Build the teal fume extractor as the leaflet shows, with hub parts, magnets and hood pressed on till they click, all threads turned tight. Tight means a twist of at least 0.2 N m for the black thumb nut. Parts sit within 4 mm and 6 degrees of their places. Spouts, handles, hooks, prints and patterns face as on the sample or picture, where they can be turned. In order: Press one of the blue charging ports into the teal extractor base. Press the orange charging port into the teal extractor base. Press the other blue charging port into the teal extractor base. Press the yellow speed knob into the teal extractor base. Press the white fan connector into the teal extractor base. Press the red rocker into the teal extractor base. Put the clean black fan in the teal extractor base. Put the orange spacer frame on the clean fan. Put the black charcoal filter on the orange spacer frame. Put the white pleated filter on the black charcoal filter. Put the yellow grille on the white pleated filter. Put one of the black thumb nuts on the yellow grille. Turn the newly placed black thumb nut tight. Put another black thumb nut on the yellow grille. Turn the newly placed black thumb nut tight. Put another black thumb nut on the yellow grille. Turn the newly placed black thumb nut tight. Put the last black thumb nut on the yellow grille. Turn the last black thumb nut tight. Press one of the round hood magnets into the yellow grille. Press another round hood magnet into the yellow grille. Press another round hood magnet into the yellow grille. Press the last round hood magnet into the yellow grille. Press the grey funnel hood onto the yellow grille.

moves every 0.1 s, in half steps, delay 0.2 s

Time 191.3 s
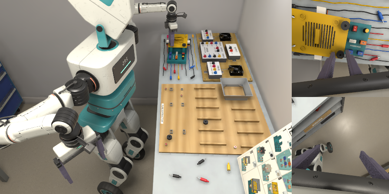C545 R435699356500600500427500432128e367661369 L530730610500600500515500401033e455666613

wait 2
L500500500500454500500
L500500500500408500500e498504501
L500500500500392500500
L500500500500392500500
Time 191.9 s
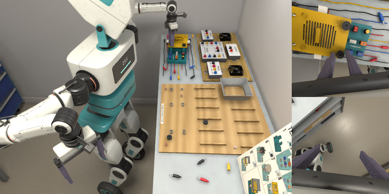C545 R435699356500600500427500432128e367661369 L530730610500600500528500404033e455665612

L500500500500390500500e500498500
L500500500500390500500
L500500500500390500500
L500500500500390500500e500496500
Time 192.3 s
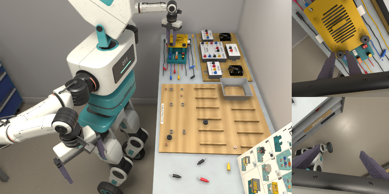C545 R435700356500600500427500432128e367661369 L530730610500600500589500455033e455665612

L500500500500390500500
L500502500500390500500e500500500
L500502500500392500500
L500500500500392500500e500500500
